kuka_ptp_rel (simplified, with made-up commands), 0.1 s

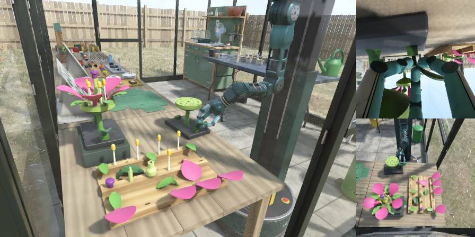R joints 0 -13 110 -35 -70 -33, 477 -65 61, 84 -2 -53, 32 81 48, 9, tips 0 -14 151, 12 7 151, -9 5 150. Torso joints 687. Base. Camera 1112 645 509, -53 -74 -41, -82 56 4

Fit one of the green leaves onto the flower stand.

PTP_REL {A1 -1.17, A2 -0.85, A3 2.27, A4 -0.25, A5 -2.19, A6 -0.16}
GRIP(22.8)
SET_thumb({thumb_x 0.0, thumb_y -2.0, thumb_z 0.5})
SET_middle({middle_x -1.4, middle_y 0.7, middle_z 0.3})
